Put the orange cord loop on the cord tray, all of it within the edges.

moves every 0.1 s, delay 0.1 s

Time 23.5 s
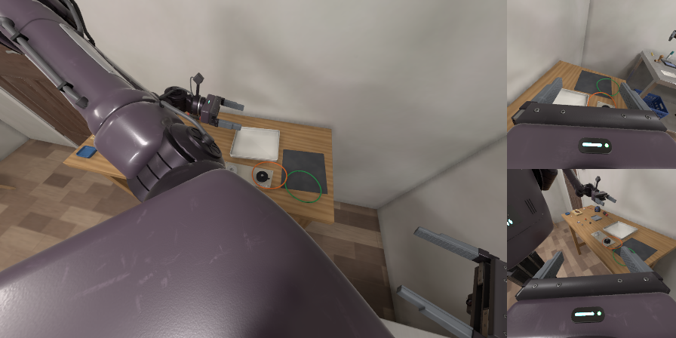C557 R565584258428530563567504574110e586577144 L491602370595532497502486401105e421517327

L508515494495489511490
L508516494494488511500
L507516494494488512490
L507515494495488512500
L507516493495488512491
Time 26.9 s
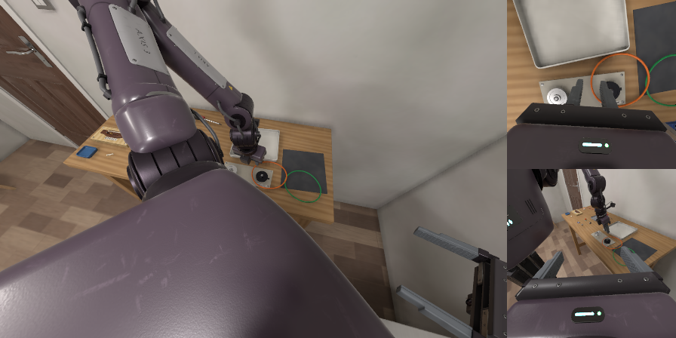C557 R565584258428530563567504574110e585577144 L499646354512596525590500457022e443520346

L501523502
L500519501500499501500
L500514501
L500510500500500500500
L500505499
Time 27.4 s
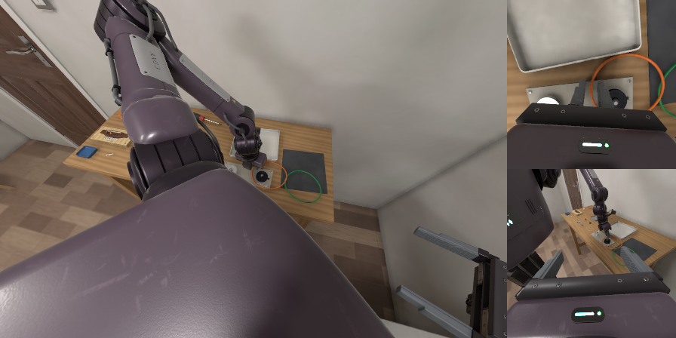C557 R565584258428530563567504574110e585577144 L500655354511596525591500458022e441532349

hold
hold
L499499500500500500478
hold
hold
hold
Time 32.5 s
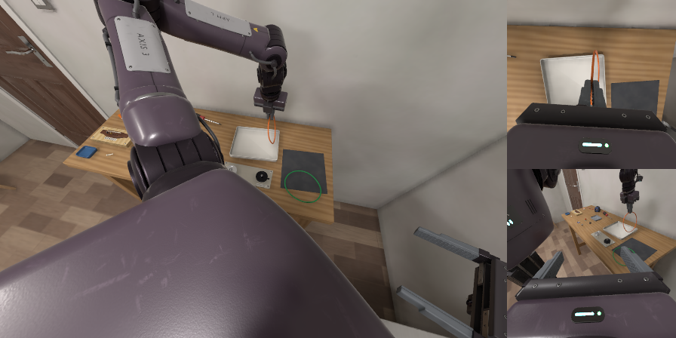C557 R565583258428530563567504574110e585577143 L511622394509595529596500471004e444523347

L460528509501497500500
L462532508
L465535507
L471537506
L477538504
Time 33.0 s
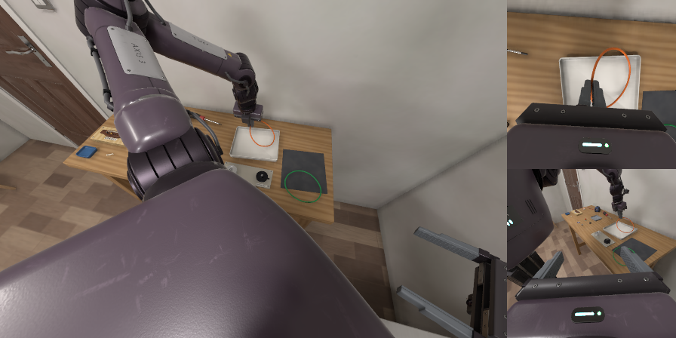C557 R565584258428530563567504574110e585577144 L494639399508595530596500473004e438527346

L484534502
L490528501
L495520500
L497514498
L498507498
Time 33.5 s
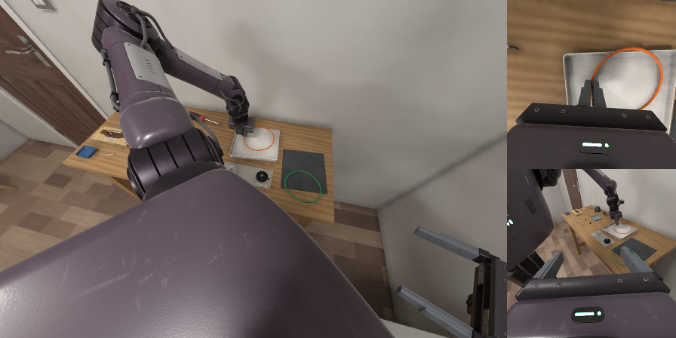C557 R565583258428530563567504574110e585577143 L489654400508595530596500473004e438535348

hold
hold
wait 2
L500498499
L500497499
hold
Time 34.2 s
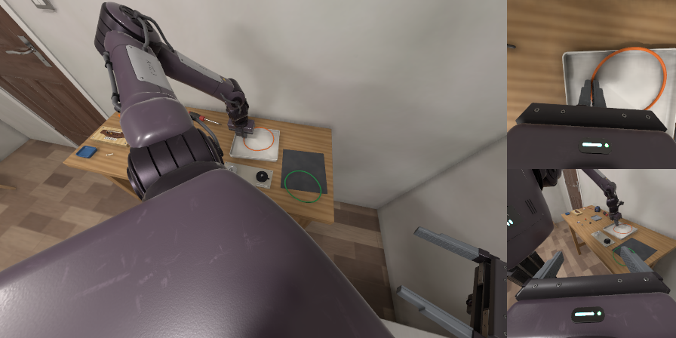C557 R565584258428530563567504574110e585577144 L489654400508595530596500473004e438536348

hold
hold
L497498492
L494497485
L493498482
L494500484
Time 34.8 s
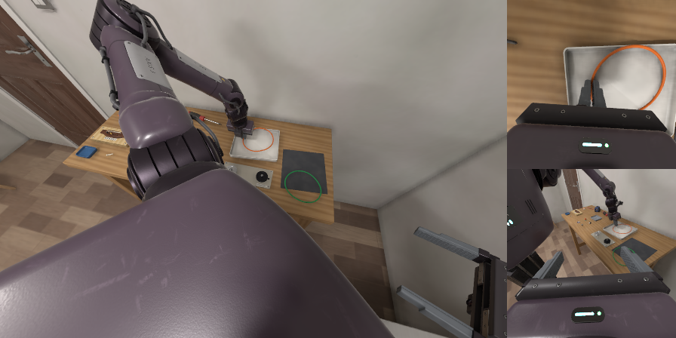C557 R565583258428530563567504574110e585577143 L487653397508595531596500473004e438531347

L496501491
hold
hold
hold
hold
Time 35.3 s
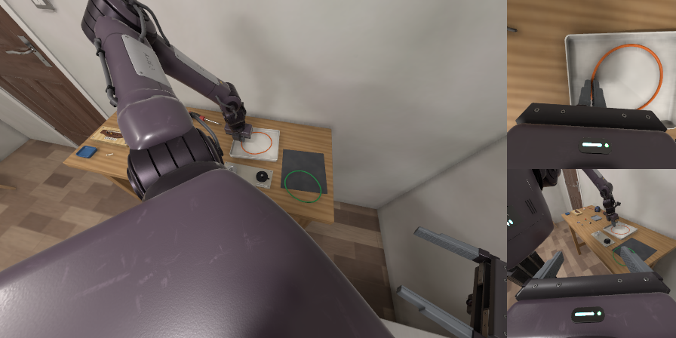C557 R565583258428530563567504574110e585577144 L486654394508595530596500473004e438530347

hold
L499498498500500500512
hold
L500499499
hold
hold
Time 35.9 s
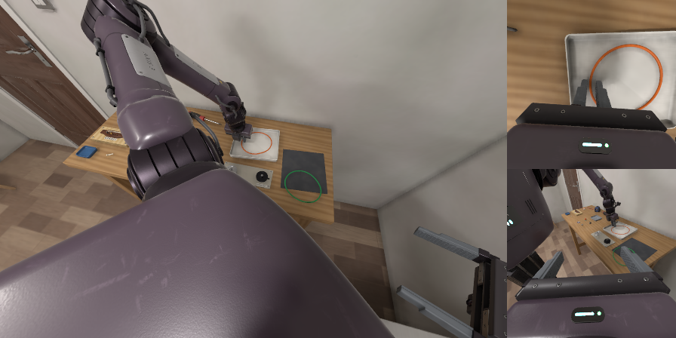C557 R565584258428530563567504574110e585577144 L486654394508595530596500473016e438530347

hold
L499495498
L499488496
L499478494500500500510
L499469491
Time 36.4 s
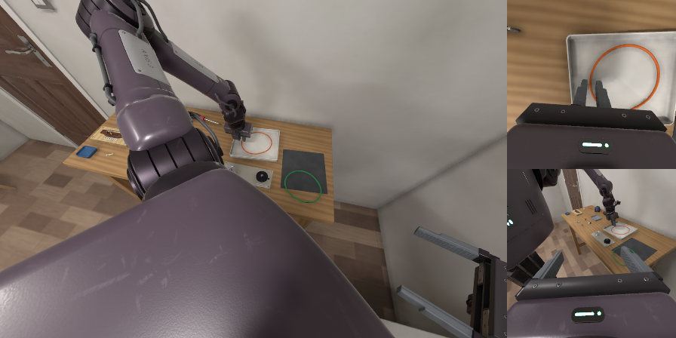C557 R565583258428530563567504574110e586577143 L486647392508595530596500473016e438525345

L499462486500500500535
L498458481
L497458477500500500540
L496459473500500500532
L497464472500500500533
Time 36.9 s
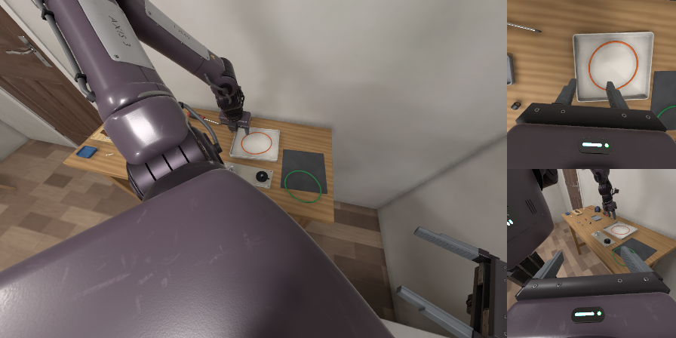C557 R565584258428530563567504574110e585577144 L484625381508595531596500473079e437506332

L497470473e490481472
L497477477e483493477
L497484483e481503484
L498491490e486505491
L499497495
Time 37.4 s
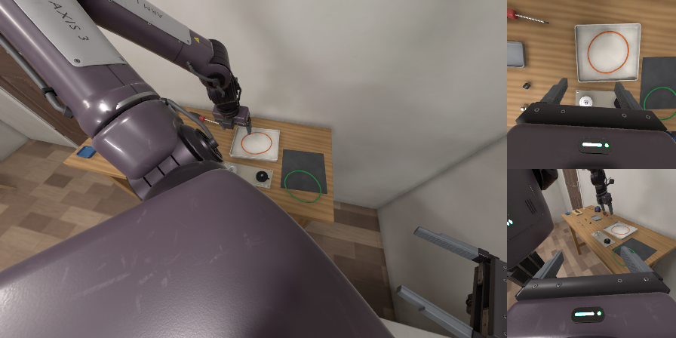C557 R565584258428530563567504574110e586577144 L483616372508595531596500473090e429502321

hold
hold
hold
hold
hold
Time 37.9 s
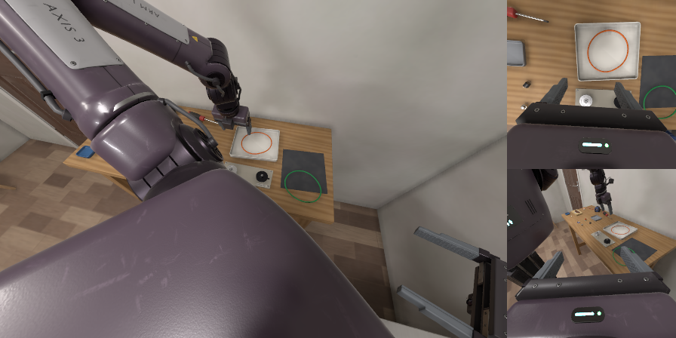C557 R565583258428530563567504574110e586577144 L483616371508595530596501473090e429502320

L499500499
hold
hold
hold
hold
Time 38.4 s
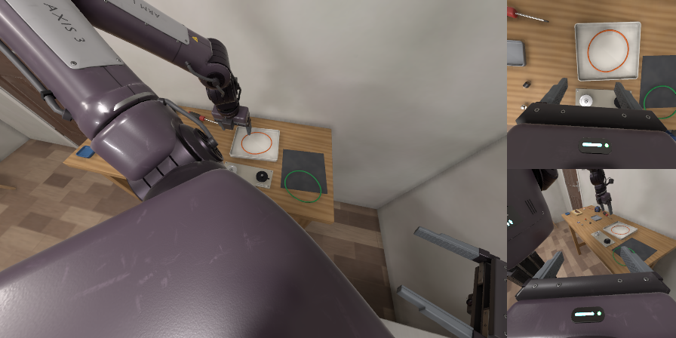C557 R565583258428530563567504574110e586577144 L483616371508595530596501473090e429502321

done
